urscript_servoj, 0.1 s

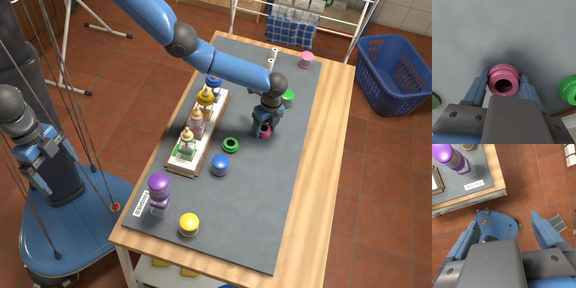R joints -29 -5 138 0 -114 0, 375 -54 1110, 28 16 -95, 48 -88 0, 94. L joints 48 36 38 0 -73 -57, 441 609 870, 0 0 -100, -16 -99 0, 56. Torso joints 831. Base. Camera 985 -129 1950, -44 42 -80, 62 79 7
servoj([-0.4993, -0.0822, 2.4091, 0.0015, -1.9961, 0.0019]) # right
rq_move(0) # right
servoj([0.8296, 0.6210, 0.6550, 0.0002, -1.2769, -0.9895]) # left
rq_move(104) # left
set_torso([0.831])
set_base([0.000, 0.000, 0.0000])

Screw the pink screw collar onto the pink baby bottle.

servoj([-0.4989, -0.0830, 2.4102, 0.0018, -1.9961, 0.0016]) # right
servoj([0.8286, 0.5882, 0.7398, 0.0002, -1.3288, -0.9671]) # left
rq_move(138) # left
set_base([0.000, 0.000, 0.0001])
